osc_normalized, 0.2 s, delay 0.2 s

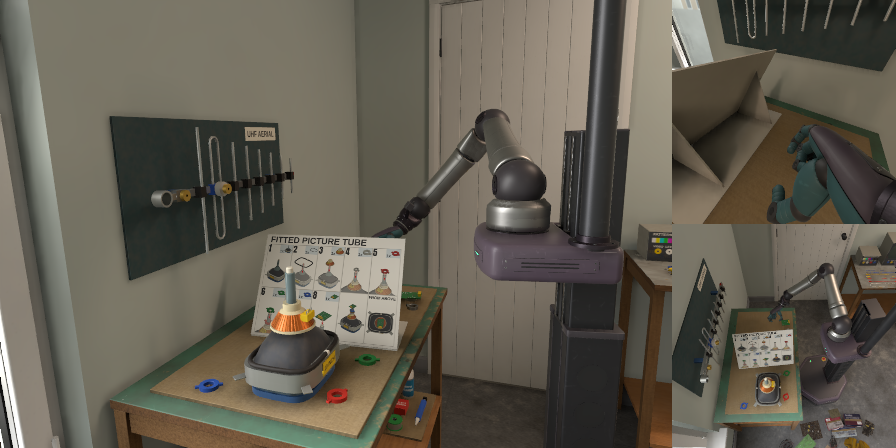R 428 -289 155, 4 52 -85, 100 0 5, 31, tips 16 15 108, 16 79 108, 6 43 75, -10 40 66, -21 39 60. Base. Camera 243 1130 552, 22 -96 -18, -98 -22 -3

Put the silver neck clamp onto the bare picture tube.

[-0.151, -0.022, -0.127, -0.064, 0.008, 0.223, 0.35, 0.000, 0.000, 0.000, 0.000, 0.000, 0.000, 0.000, 0.000, 0.000, 0.000, 0.000, 0.000, 0.000, 0.000, 0.000, 0.000, 0.000, 0.000]
